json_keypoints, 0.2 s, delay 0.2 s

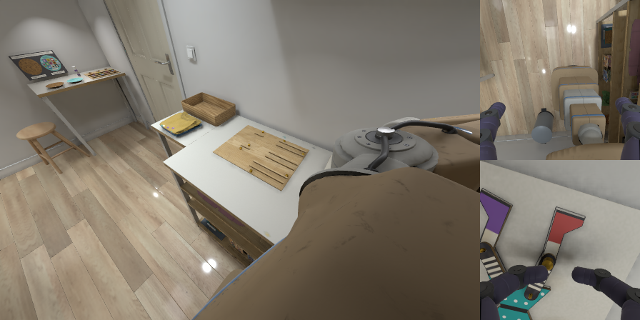R -24 -570 42, 0 0 -100, 96 29 0, 24, tips 0 -21 130, 0 20 131. L 383 143 410, 0 0 -100, 0 -100 0, 126, tips 0 75 146, 0 -74 147. Base. Head -50 45. Camera 69 -65 583, 45 -54 -71, -77 -64 0
{"right": {"points": [-24.3, -569.8, 161.8, -45.6, -576.8, 41.9, -3.2, -563.7, 41.8], "thumb": [0.0, -20.8, 129.8], "index": [0.0, 20.2, 130.7]}, "left": {"points": [383.2, 142.7, 530.1, 383.1, 69.8, 410.0, 383.1, 215.9, 410.2], "thumb": [0.0, 74.6, 146.0], "index": [0.0, -74.0, 146.6]}, "base": [0.0, 0.0, 0.000], "head": [-0.874, 0.785]}

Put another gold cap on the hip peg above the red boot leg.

{"right": {"points": [63.1, -549.0, 167.2, 41.5, -555.5, 47.3, 83.9, -543.2, 47.1], "thumb": [0.0, -21.3, 130.1], "index": [0.0, 20.1, 130.8]}, "left": {"points": [384.2, 142.1, 529.8, 384.0, 69.3, 409.7, 384.0, 215.4, 409.9]}, "base": [-0.1, 0.0, 0.000], "head": [-0.871, 0.785]}
